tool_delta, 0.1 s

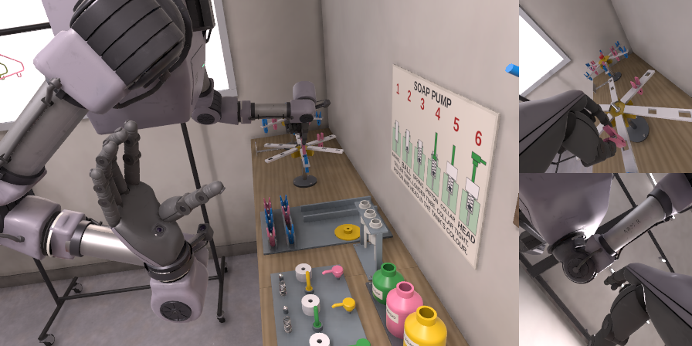R -125 161 385, 61 -75 -26, -75 -65 9, 96, tips 15 -12 123, 26 105 124, 5 106 125, -16 106 122, -40 102 103. L 88 517 1295, 0 100 0, 26 0 -97, 9, tips 14 -29 124, 22 -62 126, 5 -44 63, -12 -43 56, -28 -40 51. Base. Camera 747, -6 44 90, 99 14 0

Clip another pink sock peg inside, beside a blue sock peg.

R500500500t500500500i500500500m500500500r500500500 L500501506501500499491t502488497i499512496m500500500r500500500l500500500 B500500500
